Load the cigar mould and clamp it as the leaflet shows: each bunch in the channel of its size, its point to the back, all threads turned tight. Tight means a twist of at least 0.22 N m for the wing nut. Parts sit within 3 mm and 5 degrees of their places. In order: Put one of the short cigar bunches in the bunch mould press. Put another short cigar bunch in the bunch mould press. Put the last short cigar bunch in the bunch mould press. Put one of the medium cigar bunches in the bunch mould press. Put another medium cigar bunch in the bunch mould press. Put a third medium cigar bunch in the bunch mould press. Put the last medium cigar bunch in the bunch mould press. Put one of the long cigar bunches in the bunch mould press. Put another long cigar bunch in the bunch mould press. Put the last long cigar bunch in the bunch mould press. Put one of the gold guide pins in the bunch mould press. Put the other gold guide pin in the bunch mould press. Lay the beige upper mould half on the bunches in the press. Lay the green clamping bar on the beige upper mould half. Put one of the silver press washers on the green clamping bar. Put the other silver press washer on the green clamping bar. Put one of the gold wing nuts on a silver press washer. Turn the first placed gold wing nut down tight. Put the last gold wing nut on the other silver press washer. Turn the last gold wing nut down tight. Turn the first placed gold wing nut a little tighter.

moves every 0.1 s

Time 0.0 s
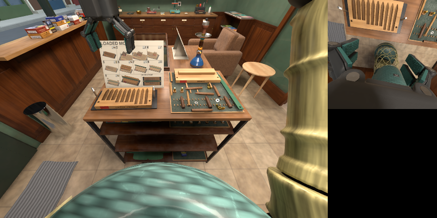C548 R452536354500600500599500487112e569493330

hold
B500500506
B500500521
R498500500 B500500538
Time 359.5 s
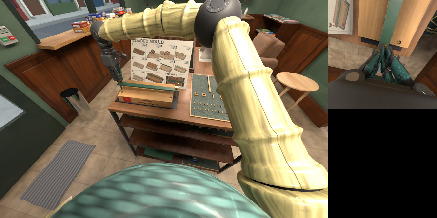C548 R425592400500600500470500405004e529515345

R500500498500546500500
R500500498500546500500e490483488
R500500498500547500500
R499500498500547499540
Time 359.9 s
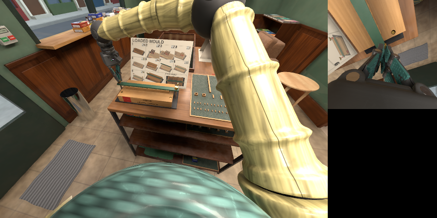C548 R425592400500600500416500446004e526509340

R499500497500546499540
R499500499501540500540e488484487
R500499500501504500534
R501499500500465500500
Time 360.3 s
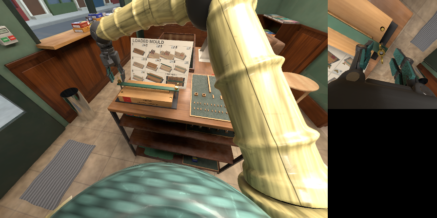C548 R425592400501600500401501487064e522504337

R501500501500448500500
R501501501500445500500e513518514
R500500500500446500500
R500499500499446500500
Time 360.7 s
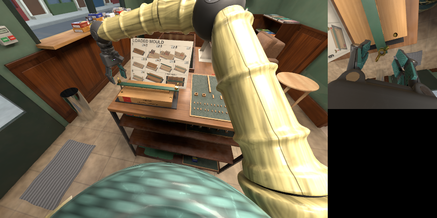C548 R425592400500600500441501419068e528512343

R500500500499446500500
R500501500500446500500e507516510
R500500500500447500500
R500500500500448500500
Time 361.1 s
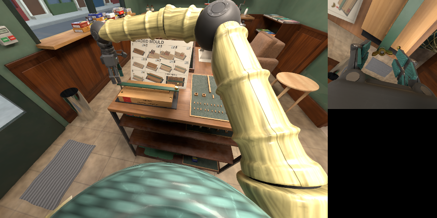C548 R425592400500600500520500402068e532520348

R500501500500448500500
R500500500500448500460
R500500499500448499460
R500500500499449499460
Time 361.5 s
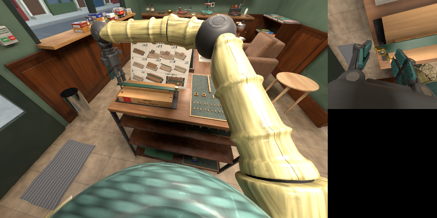C548 R425592400500600500578500438062e534528351

R500500500499449500460e502512505
R500501501500449500465
R500500500500476500500
R500500500500518500500
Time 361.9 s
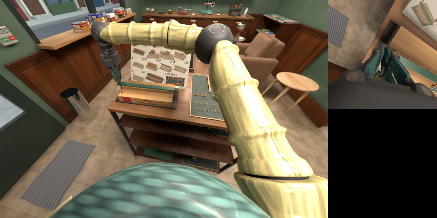C548 R425592400501600500600499506004e535532353

R500500499500544500500
R500500499500551500500
R500500499500553500500
R500500499500553500500e494483492
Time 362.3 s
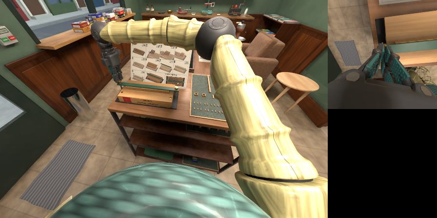C548 R425592400500600500578500437004e534527351

R499500499500552500500
R499500499500552500500
R499500499500551500500
R499500499500553500500e492481490
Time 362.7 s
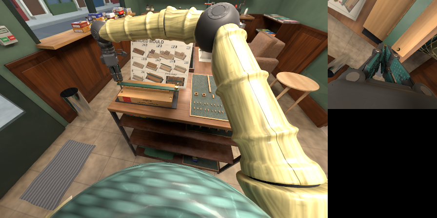C548 R425592400500600500519500402004e532520347

R499500499500554500500
R499500499501554499500
R499500499501555500500
R499501499500555500500e488480486
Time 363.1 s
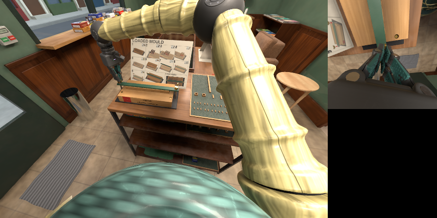C548 R425592400500600500441500419004e528512343

R499501499500554500540
R499501498500554499540
R499501498500541499540
R500499500501499500540
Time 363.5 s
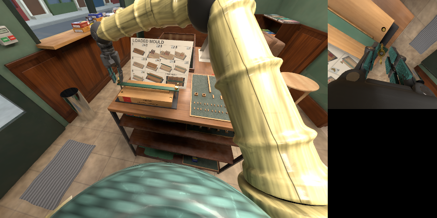C548 R425593400501600499400501492043e522505337

R501499501500462500525e510511509
R501500502500448500500
R500500500500445500500
R500500499500445500500
